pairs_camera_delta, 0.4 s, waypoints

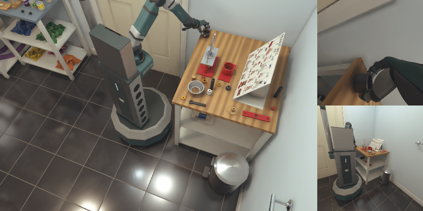R 361 -560 1851, 57 55 61, 44 -83 34, 49, tips 15 14 124, 24 77 125, 6 79 125. Base. Camera 2125, -6 -51 -86

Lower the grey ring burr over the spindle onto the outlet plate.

position x=-1 y=-9 z=-16 rotation rx=+0.0 ry=+0.0 rz=+0.1 grip=-16 thumb thumb_x=+1 thumb_y=+14 thumb_z=-2 index index_x=-1 index_y=-7 index_z=-1 middle middle_x=+0 middle_y=-8 middle_z=-2 | base forward=+0 left=+0 turn_left=+0.0
